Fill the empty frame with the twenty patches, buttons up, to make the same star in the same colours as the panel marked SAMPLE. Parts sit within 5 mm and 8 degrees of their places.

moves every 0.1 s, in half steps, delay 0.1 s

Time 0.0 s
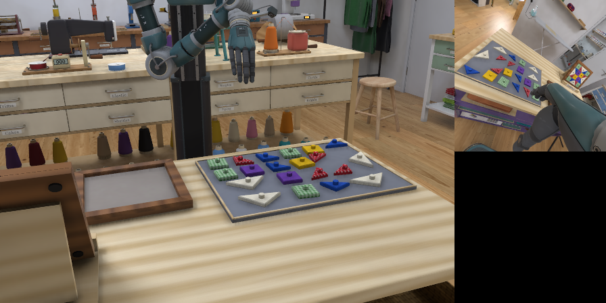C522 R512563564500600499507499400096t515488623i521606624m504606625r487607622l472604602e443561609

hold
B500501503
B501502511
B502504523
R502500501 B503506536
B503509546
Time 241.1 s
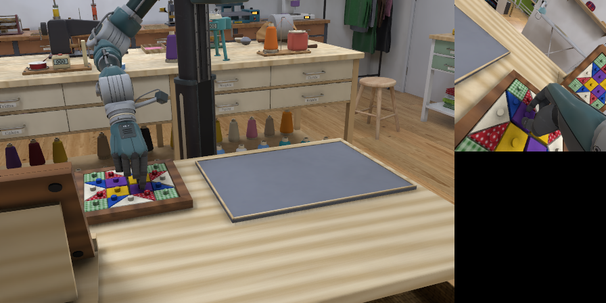C522 R443608473500600500536500407007t515530625i516560626m506545563r490543556l478542551e410538571

R502482501t500500499r500500503
R499472502t500502500m500499507r500499505l501498505
R483442504500506500500m500497506r500497505l501499503
R463418504500512500500m500499507r500498505l501499503
R435416504500520500500m500500505r500499504l500499504
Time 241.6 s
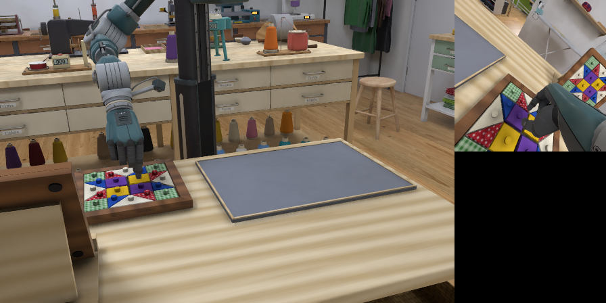C522 R440598473500600500533500405008t515530625i515563626m506543570r490541561l478540555e408536572

R413430504500526500500
R410456502501526498500r500500502l500500503
R419478502501522498500r500500502
R439492500502518501500
R461498500501514503500
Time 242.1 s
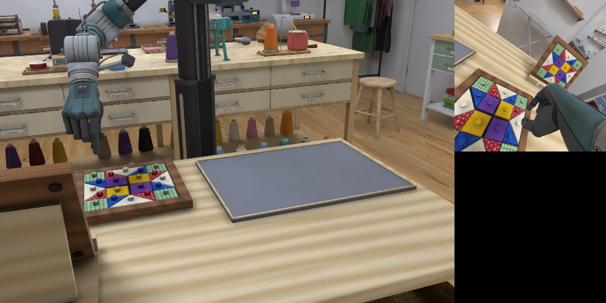C522 R418585473501600500512500401008t515530625i515563626m507543574r490540566l478539559e402530578

R480500500499508502500
R493500501
hold
hold
R502498501
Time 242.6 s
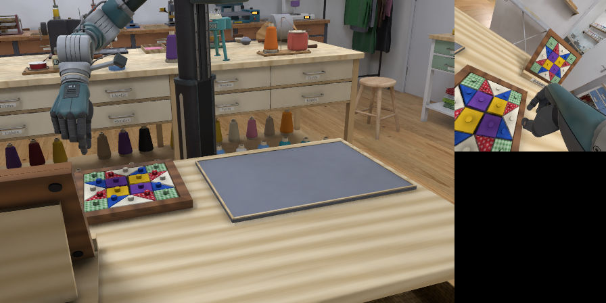C522 R414585473500600500507500400008t515530625i515563626m507543574r490540566l478539559e402530578

hold
hold
hold
hold
hold
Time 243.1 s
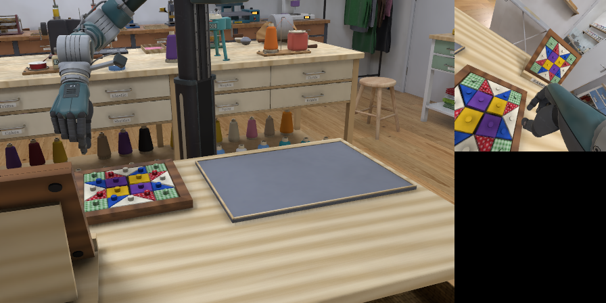C522 R414585473500600500507500400008t515530625i515563626m507543574r490540566l478539559e402530578

done
